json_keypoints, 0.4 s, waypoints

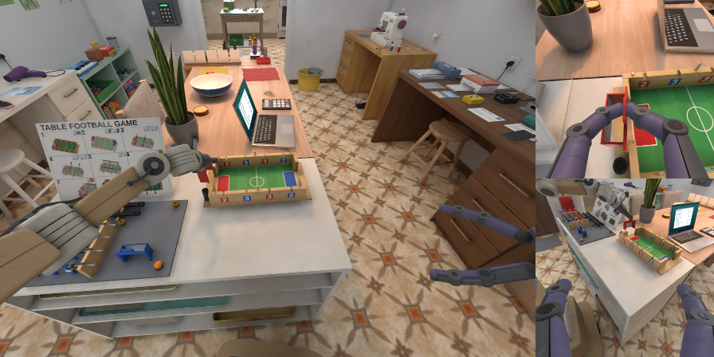R 321 -272 320, 42 79 -46, 89 -45 3, 126, tips 0 -74 146, 0 74 147. L 656 304 154, 75 12 -65, 16 -99 0, 0, tips 0 7 145, 0 -7 146. Base. Head 7 45. Camera 100 8 652, 70 9 -71, 12 -99 0
{"right": {"points": [270.7, -366.1, 375.2, 255.6, -238.6, 318.1, 385.8, -304.8, 322.9], "thumb": [0.0, -74.4, 146.1], "index": [0.0, 73.6, 146.7]}, "left": {"points": [565.3, 289.3, 232.0, 657.1, 293.9, 154.2, 653.9, 313.6, 154.1], "thumb": [0.0, 7.1, 144.8], "index": [0.0, -6.6, 145.9]}, "base": [0.0, 0.0, 0.000], "head": [0.122, 0.782]}

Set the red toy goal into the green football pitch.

{"right": {"points": [270.7, -365.8, 375.3, 255.5, -238.4, 318.1, 385.8, -304.4, 323.1]}, "left": {"points": [577.5, 277.6, 227.1, 669.6, 287.5, 150.2, 665.4, 307.0, 150.2], "thumb": [0.0, -16.8, 130.0], "index": [0.0, 29.0, 120.5]}, "base": [0.3, -0.9, -0.001]}
